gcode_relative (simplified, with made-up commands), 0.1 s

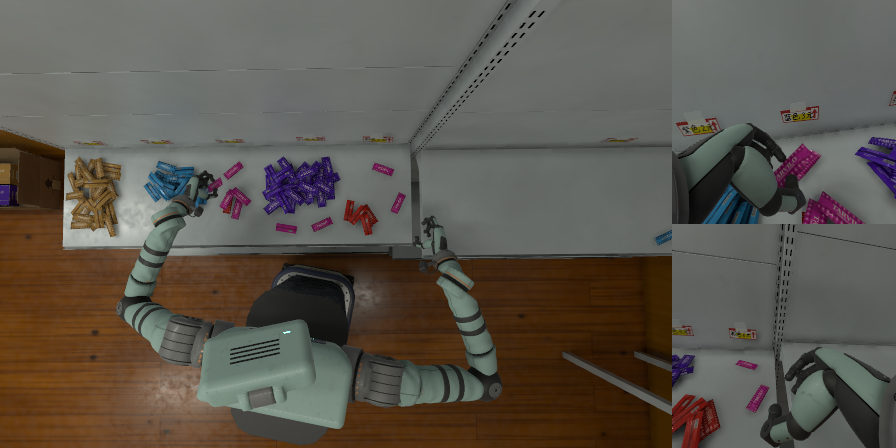R 468 -301 152, 16 59 -79, 96 -26 0, 22, tips 13 15 91, 14 63 92, 5 37 62. L 495 348 76, 29 -54 -79, -88 -47 0, 13, tips 15 -21 91, 15 -54 92, 5 -38 53. Base. Camera 398 -81 1174, 4 2 -100, 19 -98 -1

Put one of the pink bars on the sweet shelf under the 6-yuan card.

T1 G91 G1 X0.0 Y0.0 Z0.0 A0.0 B0.0 C0.0 S22.1
T2 G91 G1 X15.9 Y-18.2 Z0.7 A0.2 B0.1 C-2.6 S0.0
